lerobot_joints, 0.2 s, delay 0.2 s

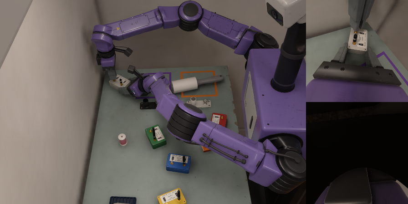R joints 109 27 63 53 82 104 161, 650 -255 861, -1 0 -100, 14 -99 0, 8. L joints 109 -15 56 72 -118 -40 -77, 592 -231 822, 70 -45 -54, -54 -84 0, 54. Torso joints 589. Base. Camera 319 694 1815, 12 -64 -76, -99 -8 -8
{"right_j1.pos": 108.9, "right_j2.pos": 26.9, "right_j3.pos": 63.0, "right_j4.pos": 53.5, "right_j5.pos": 81.6, "right_j6.pos": 104.5, "right_j7.pos": 160.9, "right_grip.pos": 8, "left_j1.pos": 109.4, "left_j2.pos": -15.4, "left_j3.pos": 56.1, "left_j4.pos": 71.9, "left_j5.pos": -117.6, "left_j6.pos": -40.2, "left_j7.pos": -77.0, "left_grip.pos": 58, "t1.pos": 589.3, "forward.pos": 0.0, "left.pos": 0.0, "turn_left.pos": 0.0}

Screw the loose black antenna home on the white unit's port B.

{"right_j1.pos": 109.1, "right_j2.pos": 27.4, "right_j3.pos": 63.2, "right_j4.pos": 54.4, "right_j5.pos": 81.6, "right_j6.pos": 104.0, "right_j7.pos": 162.3, "right_grip.pos": 19, "left_j1.pos": 109.4, "left_j2.pos": -15.5, "left_j3.pos": 56.1, "left_j4.pos": 71.9, "left_j5.pos": -117.6, "left_j6.pos": -40.4, "left_j7.pos": -76.9, "left_grip.pos": 47, "t1.pos": 589.2, "forward.pos": 0.1, "left.pos": 0.0, "turn_left.pos": 0.0}
